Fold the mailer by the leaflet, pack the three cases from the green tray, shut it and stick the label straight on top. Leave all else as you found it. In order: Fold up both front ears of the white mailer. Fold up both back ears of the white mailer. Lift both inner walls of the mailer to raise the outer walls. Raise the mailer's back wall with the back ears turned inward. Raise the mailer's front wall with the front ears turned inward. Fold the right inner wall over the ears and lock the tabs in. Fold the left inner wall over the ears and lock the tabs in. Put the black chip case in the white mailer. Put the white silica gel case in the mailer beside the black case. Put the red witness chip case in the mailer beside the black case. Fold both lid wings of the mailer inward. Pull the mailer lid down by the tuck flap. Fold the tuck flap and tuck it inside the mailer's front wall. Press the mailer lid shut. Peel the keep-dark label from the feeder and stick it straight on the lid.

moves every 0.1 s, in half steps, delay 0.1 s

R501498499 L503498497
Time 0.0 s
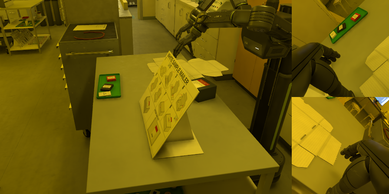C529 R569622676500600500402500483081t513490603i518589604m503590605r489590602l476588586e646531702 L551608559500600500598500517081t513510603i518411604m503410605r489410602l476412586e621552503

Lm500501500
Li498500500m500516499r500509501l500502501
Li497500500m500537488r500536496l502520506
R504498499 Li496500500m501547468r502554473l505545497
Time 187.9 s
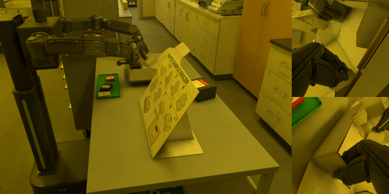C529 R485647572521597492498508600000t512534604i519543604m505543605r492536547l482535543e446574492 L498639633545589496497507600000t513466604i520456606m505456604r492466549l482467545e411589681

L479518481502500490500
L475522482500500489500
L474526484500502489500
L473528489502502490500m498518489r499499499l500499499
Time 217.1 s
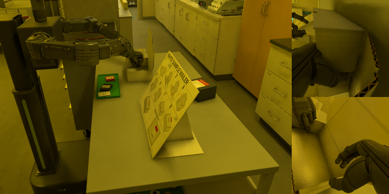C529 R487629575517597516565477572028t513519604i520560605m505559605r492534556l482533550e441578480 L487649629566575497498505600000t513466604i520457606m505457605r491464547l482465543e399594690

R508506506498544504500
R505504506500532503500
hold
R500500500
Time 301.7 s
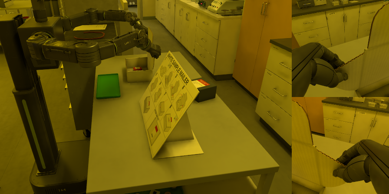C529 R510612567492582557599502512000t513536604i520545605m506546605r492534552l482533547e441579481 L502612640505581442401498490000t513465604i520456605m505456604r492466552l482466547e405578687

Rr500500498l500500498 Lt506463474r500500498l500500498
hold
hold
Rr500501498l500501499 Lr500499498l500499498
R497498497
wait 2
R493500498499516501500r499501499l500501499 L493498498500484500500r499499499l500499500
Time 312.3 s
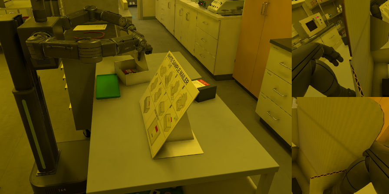C529 R496616580491590542557470576062t513499604i520574606m505574606r492534556l482533550e443577484 L488616618508590458418530548059t512497604i520426605m505426605r492466556l482467550e403574687

R499502501499500499500 Lt505493500
Rt501507500
R500500500t500507500
Rt499506500i500501499 L497500497500500500500t505492501
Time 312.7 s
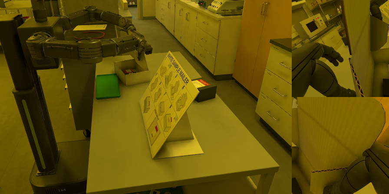C529 R496616581492590542557470576059t515503604i520574606m505574606r492534556l482533550e443577484 L488616619509590457418531548059t512498604i520426605m505426605r492466556l482467550e403574688

R502494496494496505500t498504500i500499499 L496496504507504504500t505491501
R500488489485486517500i500499500 L490488515518512513500
R502480482478480526500t498504500 L485480525525518521500t505493500e513468485
R502476479475476529500 L481476532530520524500e518462481
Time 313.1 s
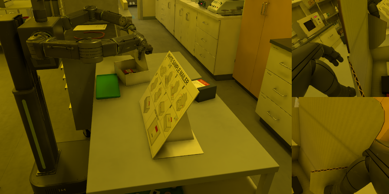C529 R496616580487591539556474579057t514504604i520574605m505574606r492534556l482533550e443577486 L488616620505592461418526551053t514492605i520426605m505426605r492466556l482467550e403574687

R509476480473472520500 L484466532530520524500t501499500
R522478482473468506500 L486456532528518521500t498503500
R532470484476468495500t500500501 L494440528518508516500t496506500
R536450485483474491500t500498501 L498428524508496509500
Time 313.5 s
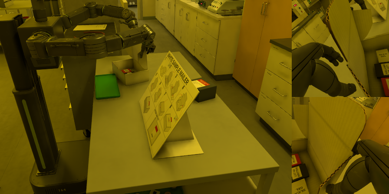C529 R498612576470593521544494590054t512507604i520574605m505574606r492534556l482533550e447575495 L484611626488597477423505563051t516489605i520426605m505426605r492466556l482467550e406567684

R527438485490492493500t500498500 L497436517500480503500
R516438485497512497500 L490460512494468500500t499502500
R503454486503530500500e488472476 L481482509490460498500
R495472486508540503500e480478453 L479494506489456497500e458484523
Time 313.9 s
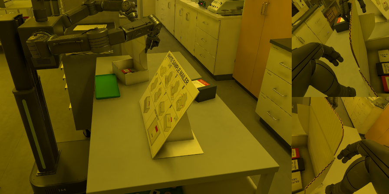C529 R503604573472595512537499593056t512506605i520574605m505574606r492534556l482533550e449570502 L484601629486597478417501556056t513494605i520426605m505426605r492466556l482467550e404562684

R489488486511546503500 L477496505489456497500
R489494486511548503500 L479498504489456497500
R489494486511546503500 L477500505490456498500
R488496487511546503500 L479500506490456498500
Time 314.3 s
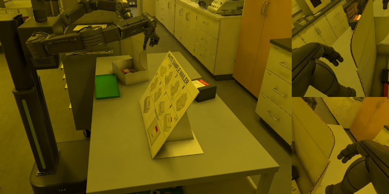C529 R503600571476594523560496580056t512505604i520574605m505574606r492534556l482533550e445566492 L481600630495595469405506532056t513495605i520426605m505426605r492466556l482467550e396560689

R485496487510546502500 L479498506489456497500
R485496487510546502500e473468465 L479498506489456497500
R485494487510546505500e471462472 L477498505487456498500
R486494488510548505500 L477498505487456498500e481504509
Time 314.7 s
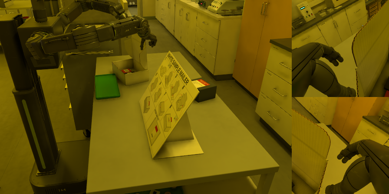C529 R501600569483592535580492559056t512505604i520574605m505574606r492534556l482533550e440563484 L478600632506593463400509505056t513495605i520426605m505426605r492466556l482467550e389557691

R486496488510548505500 L479500504487456498500e486508508
R486496488511546503500 L480498505489456497500e490508507
R486496488511546503500 L479498504490456498500
R486494488510546502500 L479498504490456498500
